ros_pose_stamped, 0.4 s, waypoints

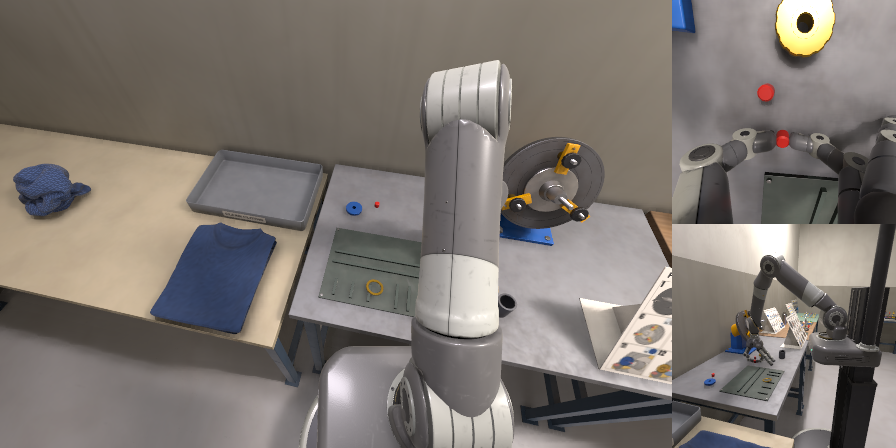R 505 -199 865, 0 0 -100, -99 15 0, 13, tips 0 -21 158, 30 124 158, 0 16 160, -30 125 157. Base. Head 0 54. Camera 13 157 1694, 59 0 -81, 0 -100 0
pose: {position: {x: 0.5054, y: -0.1989, z: 0.8649}, orientation: {x: -0.651, y: 0.759, z: 0.000, w: 0.001}}
gripper: {position: 0.0134}
thumb: {thumb_x: 0.0000, thumb_y: -0.0211, thumb_z: 0.1583}
index: {index_x: 0.0303, index_y: 0.1240, index_z: 0.1577}
middle: {middle_x: 0.0000, middle_y: 0.0155, middle_z: 0.1604}
ring: {ring_x: -0.0303, ring_y: 0.1246, ring_z: 0.1568}
base: {forward: 0.0000, left: 0.0000, turn_left: 0.000}
head: {pan: -0.001, tilt: 0.940}

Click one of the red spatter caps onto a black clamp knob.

pose: {position: {x: 0.5051, y: -0.1990, z: 0.8672}, orientation: {x: -0.651, y: 0.759, z: 0.000, w: 0.001}}
gripper: {position: 0.0000}
thumb: {thumb_x: 0.0000, thumb_y: -0.0136, thumb_z: 0.1541}
index: {index_x: 0.0303, index_y: 0.1104, index_z: 0.1685}
middle: {middle_x: 0.0000, middle_y: 0.0044, middle_z: 0.1541}
ring: {ring_x: -0.0303, ring_y: 0.1120, ring_z: 0.1669}
base: {forward: 0.0002, left: 0.0000, turn_left: 0.000}
